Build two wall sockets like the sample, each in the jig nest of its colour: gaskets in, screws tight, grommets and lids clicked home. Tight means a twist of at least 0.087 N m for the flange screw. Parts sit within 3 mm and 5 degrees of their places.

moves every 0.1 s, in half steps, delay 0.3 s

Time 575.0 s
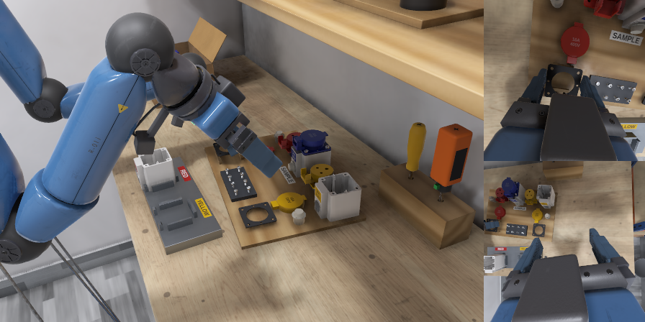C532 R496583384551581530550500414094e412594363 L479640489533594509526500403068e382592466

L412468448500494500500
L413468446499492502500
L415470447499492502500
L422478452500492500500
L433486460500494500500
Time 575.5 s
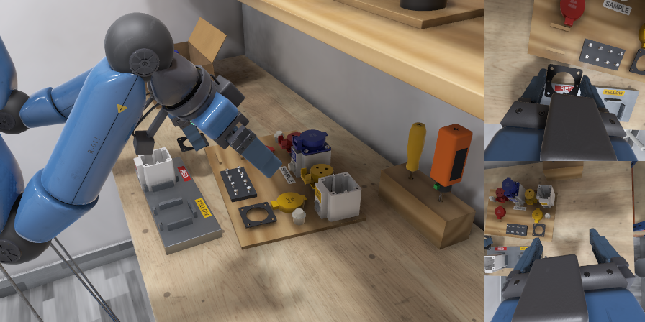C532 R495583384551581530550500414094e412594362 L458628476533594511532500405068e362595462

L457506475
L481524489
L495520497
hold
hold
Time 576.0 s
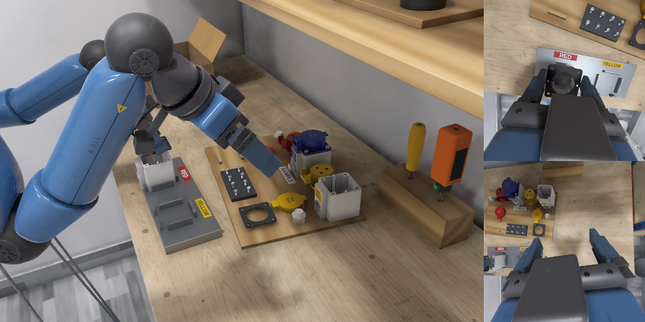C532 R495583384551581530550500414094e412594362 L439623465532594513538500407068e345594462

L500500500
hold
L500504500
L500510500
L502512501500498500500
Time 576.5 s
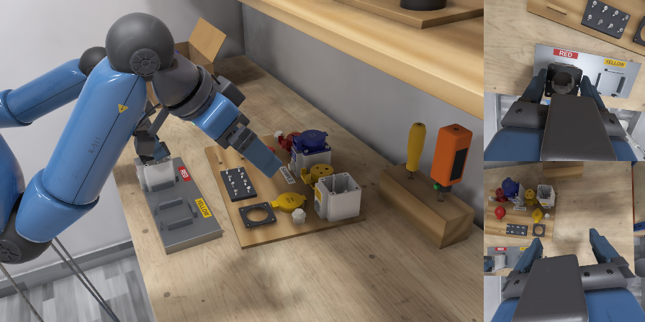C532 R496583384551581530550500414094e412594363 L439626465532594513538500407068e343594462

L503510499
L501510498
L498510499
L497508501
L500500500
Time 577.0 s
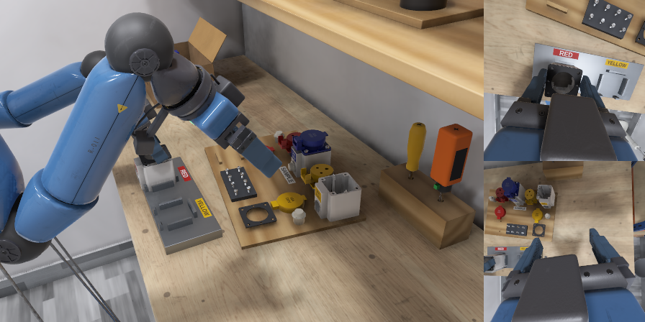C532 R496583384551581530550500414094e412594363 L439628465532594513538500408068e343594462

hold
hold
hold
hold
hold
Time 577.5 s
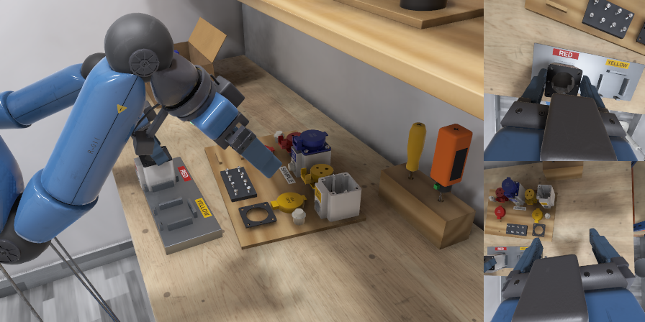C532 R495583384551581530550500414094e412594362 L439629465532594514538500408068e343594462

L499500502500500500508
hold
hold
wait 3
L501492498
L504472500
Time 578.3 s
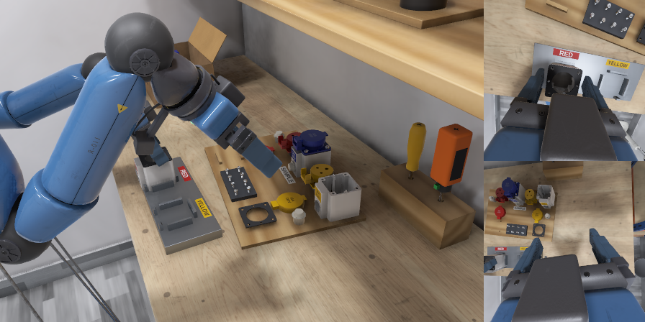C532 R496583384551581530550500414094e412594362 L439629465532594513538500408076e343594462

L522462506498502499500
L555472516499504497500
L585488525502504497500
L601496529502504497500
L609498532502504497500
L609498532501504494500
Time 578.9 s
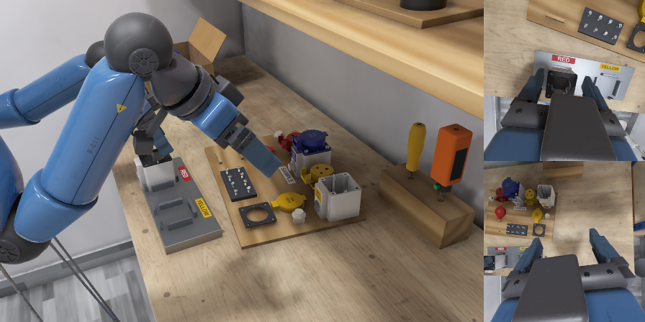C532 R495583384551581530550500414094e412594363 L445623467533594512537499407076e350595462

L607498531501506494500
L606498530503506495500
L606496530503504495500
L607498531501504494500
L607498531501506494500
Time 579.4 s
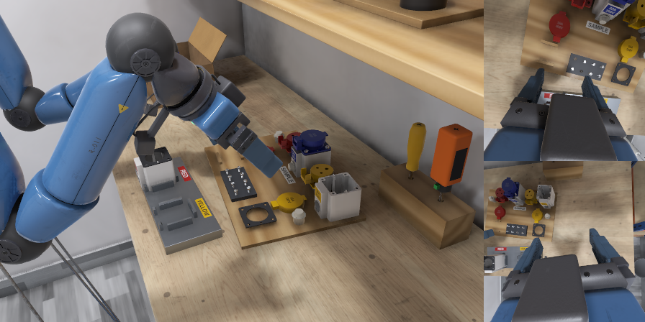C532 R496583384551581530550500414094e412594363 L474623475537592512533499406076e376593463

L607498531501506494500
L606498530501504494500
L599498528501504494500
L584498524501504494500
L562498518
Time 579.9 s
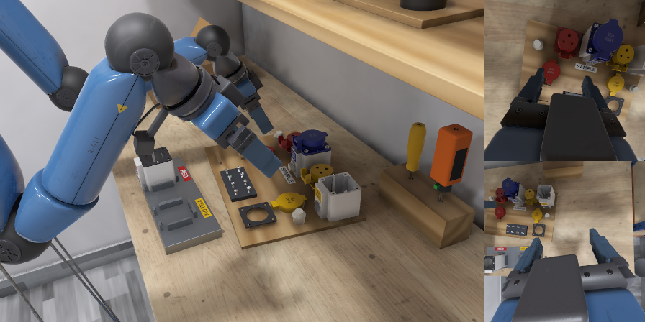C532 R496583384551581530550500414094e412594363 L503622484542590512528500404076e401585467

L539498509502502497500
L517498503
hold
hold
L498500499
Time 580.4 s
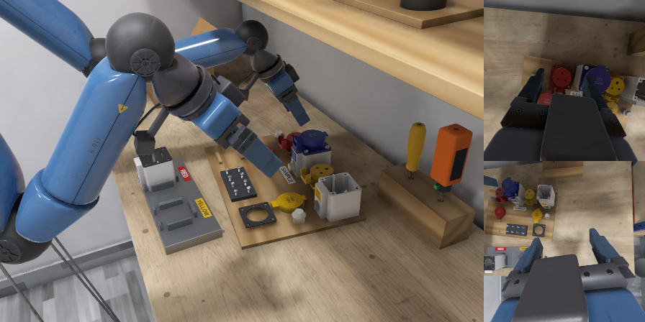C532 R496583384551581530550500414094e412594363 L524622490545588512526500403076e418573471

L500500500500500500482
L500500500
hold
hold
hold
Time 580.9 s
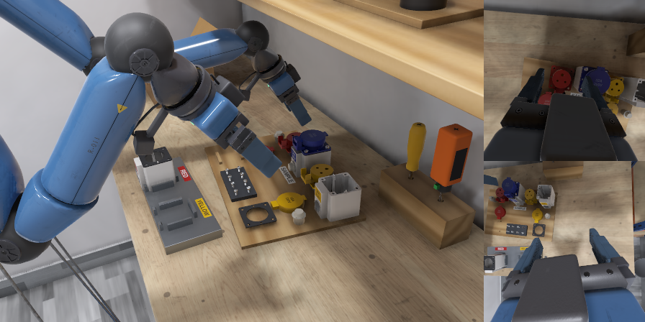C532 R495583384551581530550500414094e412594363 L524622490546588512525500403076e418573471

hold
L500506500
L500522500
L500536500
L498542499
L498544499
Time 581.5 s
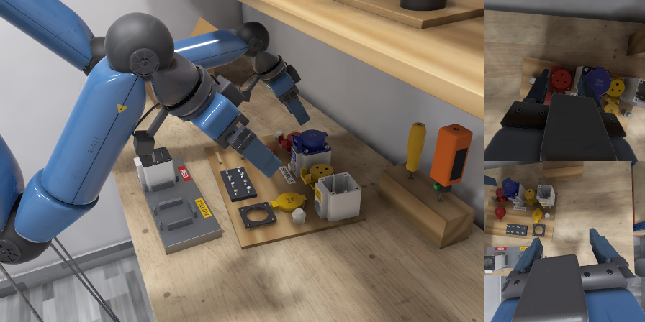C532 R496583384551581530550500414094e412594363 L524623490546588512525500403058e418573471

L498544499
L500540500
L500534500
L500526500
hold
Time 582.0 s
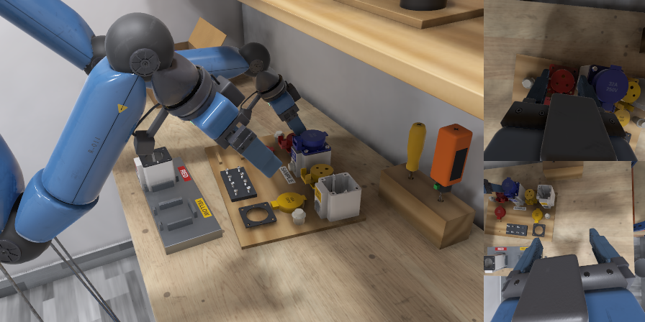C532 R496583384551581530550500414094e412594363 L524635490546588512525500403058e419572471

hold
hold
hold
L498500499500500500489
hold
hold
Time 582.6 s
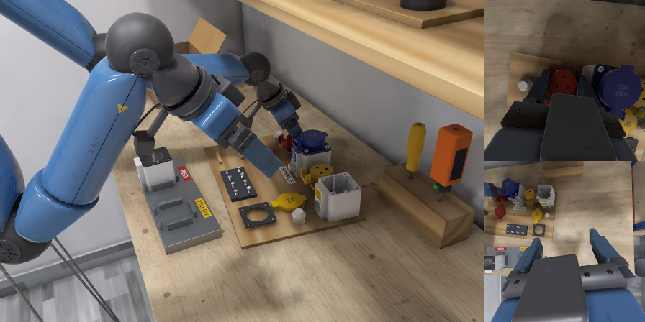C532 R496583384551581530550500414094e412594363 L524640490546588512525500403058e420571471

hold
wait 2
L496494500
L483480497500500500494
L462468489500498500500
L431466480500496500500
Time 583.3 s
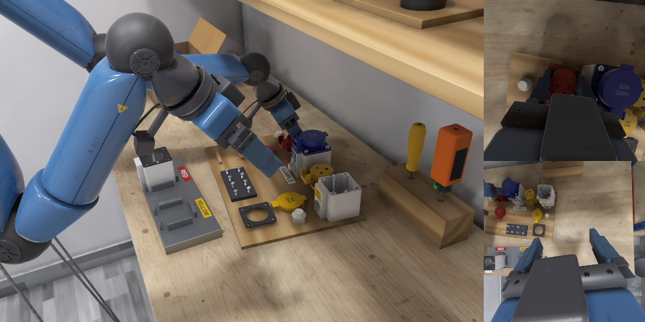C532 R496583384551581530550500414094e412594363 L524640490546588512525500403051e420571471

L407470473500496500500
L395470469500496500500
L391470468500496500500
L391470468500494500500
L391472468
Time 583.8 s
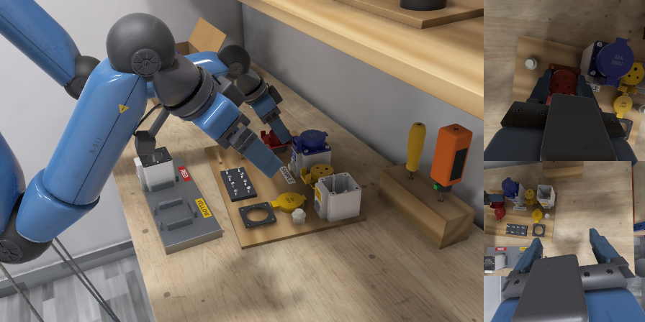C532 R496583384551581530550500414094e412594363 L510633486545588513527500404051e404583467

L391472468499496502500
L391470468499494502500
L391470468502494501500
L391470468502494501500
L391470468500494500500
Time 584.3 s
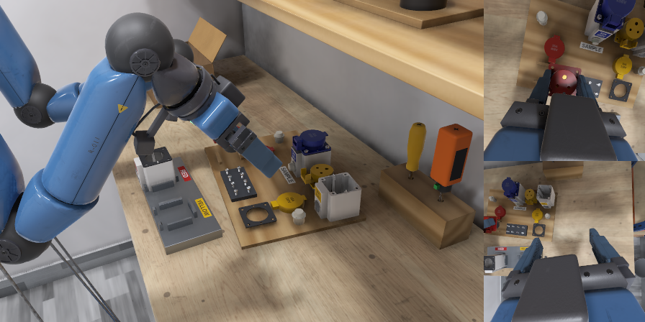C532 R496583384551581530550500414094e412594362 L480624477545588514531499405051e377593463

L393472469
L401476472500496500500
L418488477499496502500
L453510486
L481526493
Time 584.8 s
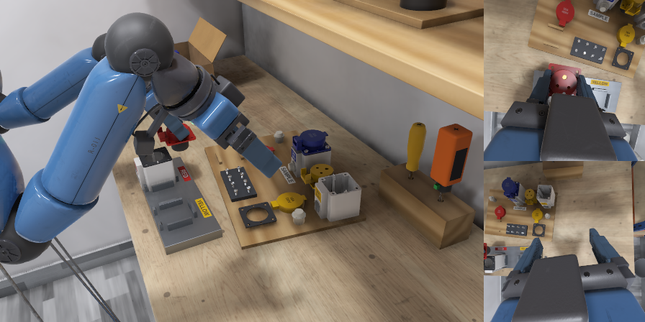C532 R496583384551581530550500414094e412594362 L451616468544588517536500407051e351595462

L494520499
hold
hold
hold
L500500500
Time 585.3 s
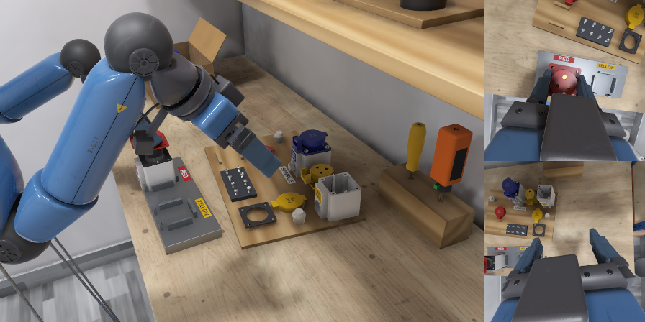C532 R495583384551581530550500414094e412594363 L438618465543588517538500407051e338593464

L500504500501498498500
L500510500
L498512499
L498510499
L498510499
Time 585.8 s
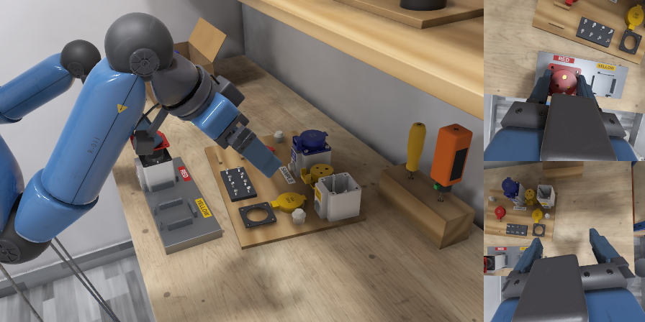C532 R495583384551581530550500414094e412594363 L439618465544588518538500408051e338593464

L500510500
L500510500
L500510500
L500512500
L500510500
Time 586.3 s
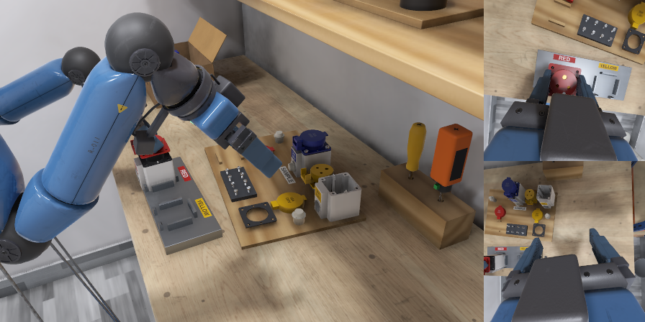C532 R496583384551581530550500414094e412594363 L438622465544588518538500408051e337592464

L500510500
L500510500
L498510499
L498510499
L500510500
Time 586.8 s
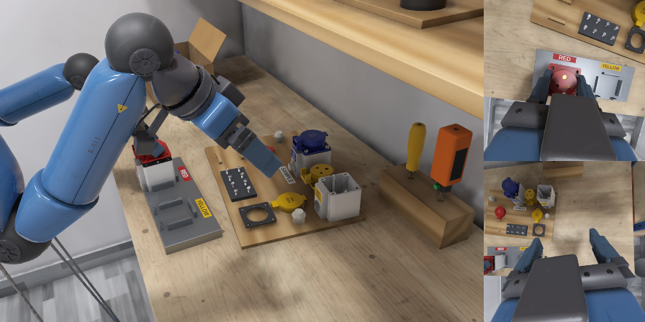C532 R496583384551581530550500414094e412594363 L439625465544588518538500408051e336592464

L500508500
L500498500
L500498500
hold
hold
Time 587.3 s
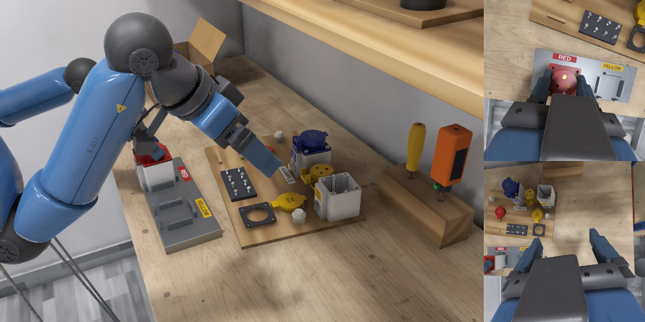C532 R495583384551581530550500414094e412594363 L438627465544588518539500408051e335592465

hold
hold
R500498500500500500485 L500500500500500500510
R500500500 L500500500500500500507
hold
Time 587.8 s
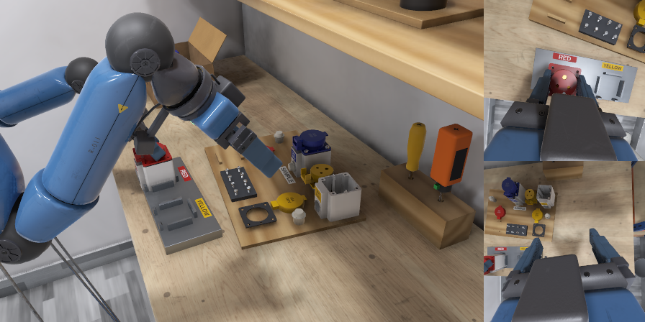C532 R496583384551581530550500414094e412594362 L439626465544588518538500408051e335592465

R500500500
hold
hold
hold
hold
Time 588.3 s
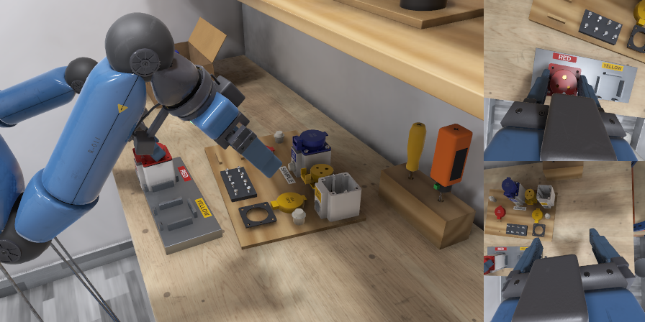C532 R496583384551581530550500414094e412594362 L439627465544588518538500408061e335592465

R502502501 L500496500
R511510513500502500500 L500478500
R525522529499504502500 L501460503
R540538542498508503500 L499450518
R552548554497510505500 L500446539500504500500
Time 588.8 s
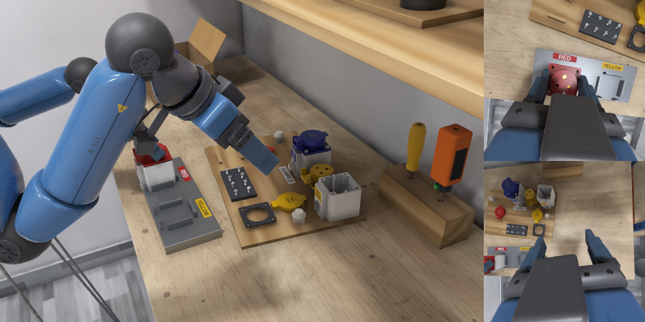C532 R496583384551581530550500414079e412594363 L438626465544588518538500408058e335592465

R557552561499510506500 L500446563501506498500
R559554565500510504500 L499448581502506497500
R561554566498512503500 L498448590502508497500
R561554566498512503500 L500446591502508497500
R561554566500510504500 L500446591502508497500
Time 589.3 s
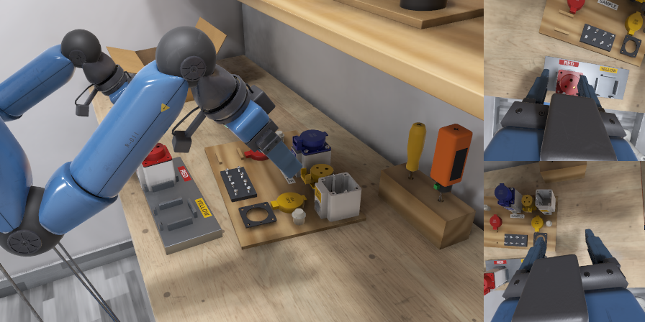C532 R507594396549583525544501410079e417593366 L438613472545588517536500407058e338593461

R561556566500510504500 L498448590502508497500
R561556566497512505500 L500452583502506497500
R559554565497512505500 L499456576504506498500
R557550561498510503500 L499466557
R550544553501508503500 L499478537500502500500
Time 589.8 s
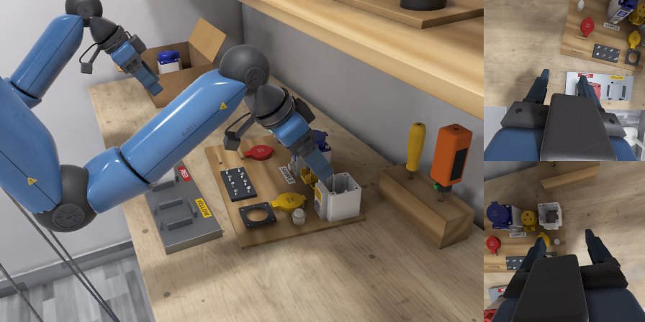C532 R524609414548586518535501406079e428590374 L438598497550586514528499404058e352595457

R537532540501508503500 L499488518
R524520526
R512510512500502500500
hold
hold
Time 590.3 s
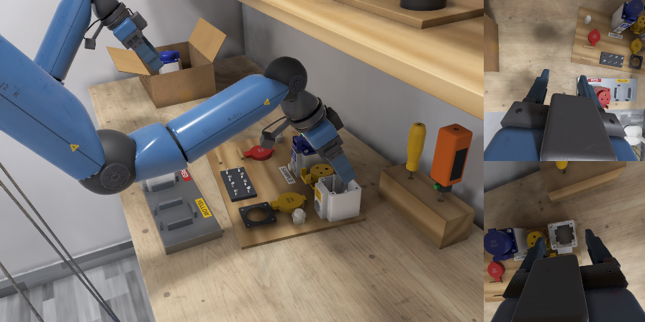C532 R537623430546588512526500403079e441582384 L438591511551585513525500403058e363595465

L500500500
hold
hold
L502500501
hold
L500500500
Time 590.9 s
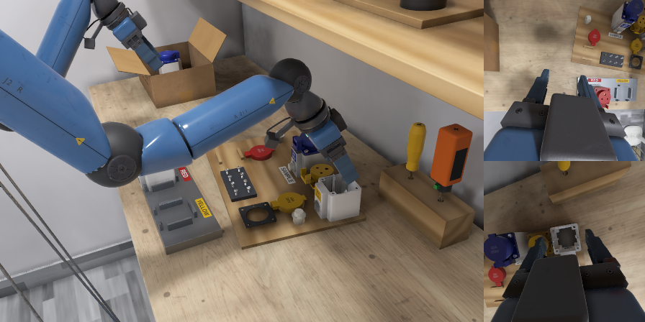C532 R539624432546588512525500403079e443581386 L438590511551585513525500403058e363595465

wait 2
L500500500
R502508501
R501524503
R501536503
R499542502
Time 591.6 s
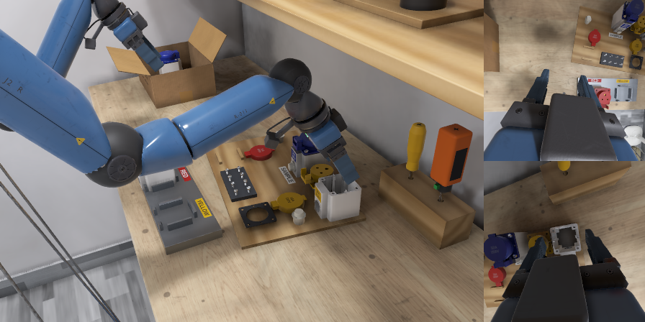C532 R539624432546588512525500403079e443581386 L438591511551585513525500403058e363595465

R500540500
R498536499
R498524499
R498510499
hold
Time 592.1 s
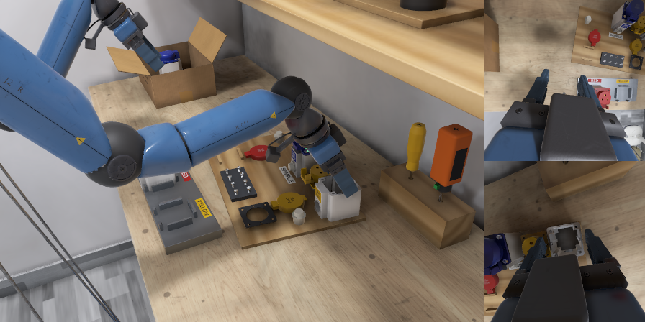C532 R539633432546588512525500403079e443581386 L438591511551585513525500403058e363595465

hold
hold
R500500500500500500485
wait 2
R500498500
hold
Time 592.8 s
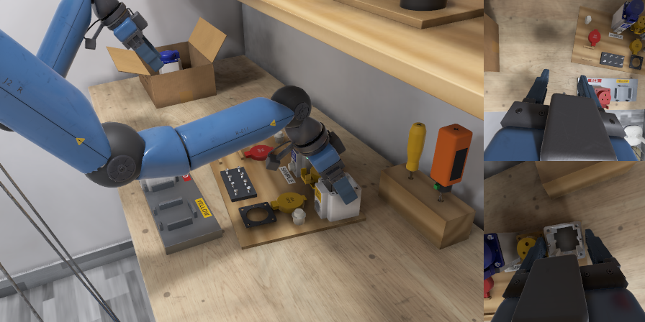C532 R539637432546588512525500403079e443581386 L438591511551585513525500403058e363595465

hold
R500494500500500500496
R500474500
R493450500
R466434499500498500500
R438432498
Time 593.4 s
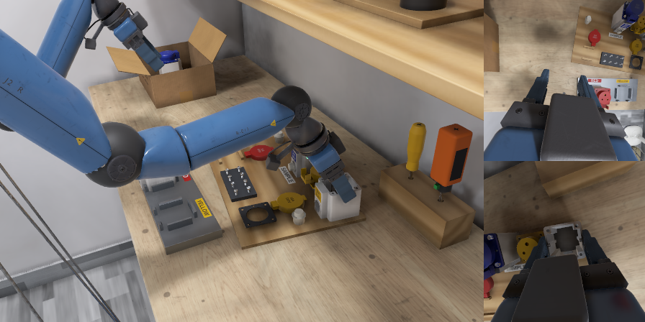C532 R539636432546588512525500403068e443581386 L438591511551585513525500403058e363595465

R409456497500496500500
R390486498500496500500
R382504495500496500500
R382508495499494502500
R383510498499494502500
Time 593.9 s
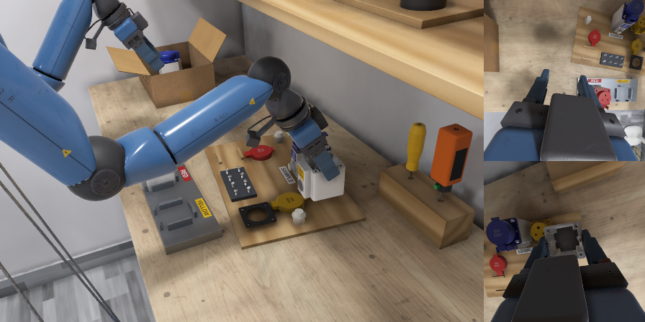C532 R527622432545588513527500404068e434586383 L438591511551585513525500403058e363595465

R383510498500494500500
R381508497500494500500
R381508497
R382508495500496500500
R384508496500494500500
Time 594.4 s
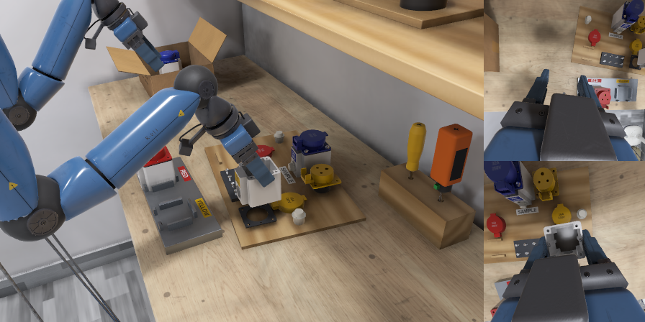C532 R495623431545588515532500405068e411594371 L438591511551585513525500403058e363595465

R388508497499494502500
R397508497501496503500
R425512497502496501500
R454514499
R478508501
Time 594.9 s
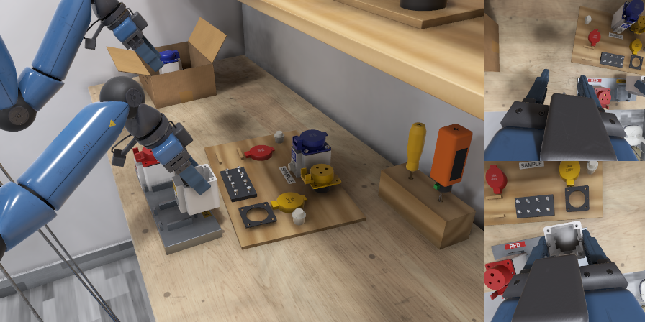C532 R463625430544588517536499407068e396595355 L438591511551585513525500403058e363595465

R493502500
hold
hold
R500500500
R500504500
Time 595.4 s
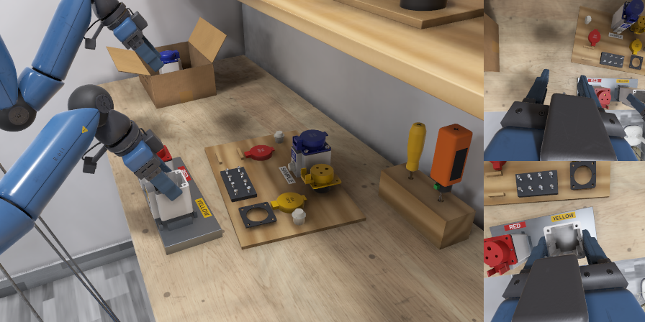C532 R452627429544588518538500407068e394594348 L438591511551585513525500403058e363595465

R500508500
R502510501500498500500
R502510501
R500510500
R498510499
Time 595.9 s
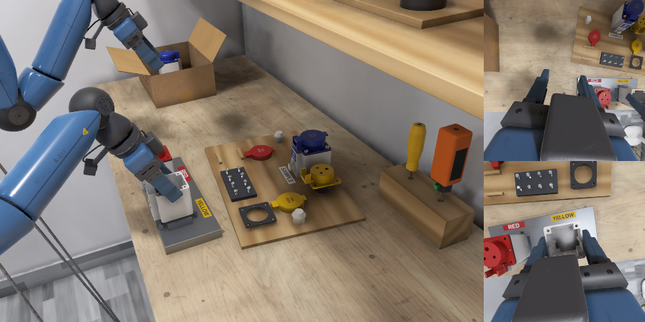C532 R452629429544588518538500407068e394594348 L438591511551585513525500403058e363595465

R500512500
R500510500
R500510500
R500510500
R500508500
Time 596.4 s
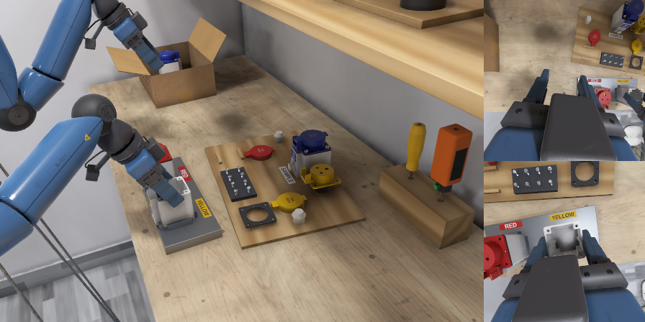C532 R452632430543588518538500408068e393594347 L438591511551585513525500403058e363595465

R500498500
hold
hold
hold
hold
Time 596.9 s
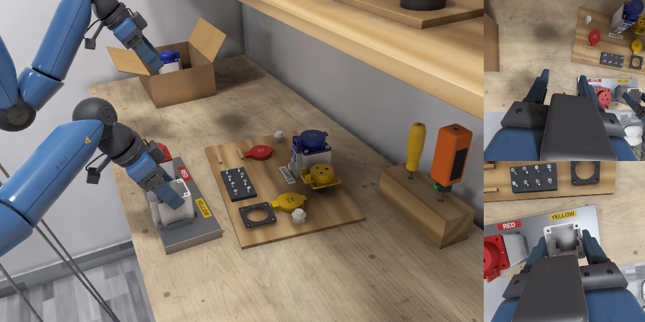C532 R452633430544588518538500408068e393594347 L438591511551585513525500403058e363595465

hold
R500500500500500500515
hold
hold
hold
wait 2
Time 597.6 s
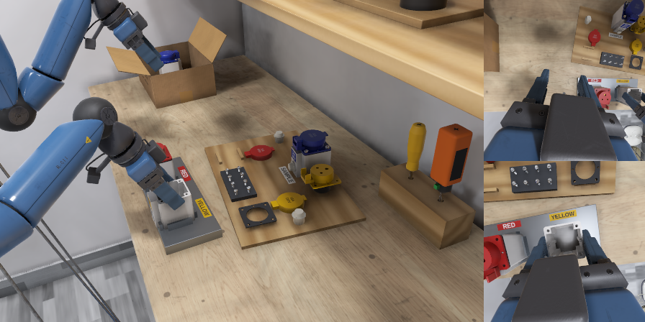C532 R452633430543588518538500408069e393594347 L438591511551585513525500403058e363595465

R498496499
R498478499
R503458499
R525458501499502502500
R554470499498504503500
R583492498497508505500
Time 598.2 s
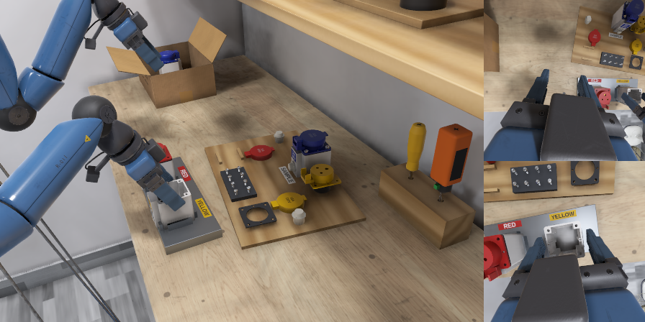C532 R452631429543588518538500408083e393594347 L438591511551585513525500403058e363595465

R603510498497510510500
R613518497497510510500
R614520495497510510500
R607518496497510510500
R597518497496508507500
